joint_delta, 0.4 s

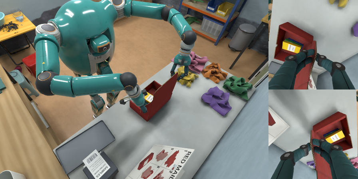R joints 92 51 -68 83 92 -71 -100, 589 -101 964, 19 29 -94, -87 50 -2, 0, tips 0 -9 144, 12 4 145, -12 6 146. L joints 86 58 -62 80 -85 75 66, 597 185 962, 17 -31 -94, 89 46 0, 0, tips 0 8 145, 12 -4 146, -12 -8 146. Torso joints 464. Base. Camera 823 -436 1633, -41 45 -79, 72 69 2

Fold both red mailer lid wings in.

R526510453637367509945501t500527482i500481490m500476486 L503535468663372463932501t500471481i500522487m500525487 B500500500
